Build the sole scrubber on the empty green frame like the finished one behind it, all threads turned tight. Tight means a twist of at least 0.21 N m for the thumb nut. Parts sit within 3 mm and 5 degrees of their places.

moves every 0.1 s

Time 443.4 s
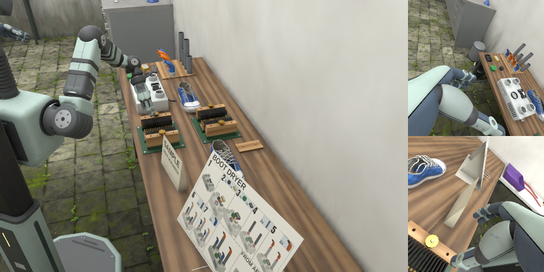C536 R441689557520598505524501403071t512498604i520581605m505581605r492534556e400604531 L301630617591542505522462410080t513510603i518411604m503411605r489410602e227634548

hold
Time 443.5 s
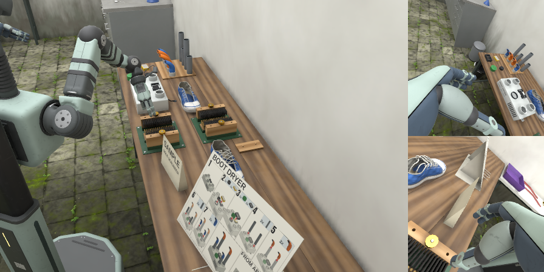C536 R441689557520598505524501403071t512498604i520581605m505581605r492534556e400604531 L301630617591542505522462410080t513510603i518411604m503411605r489410602e227634548

done
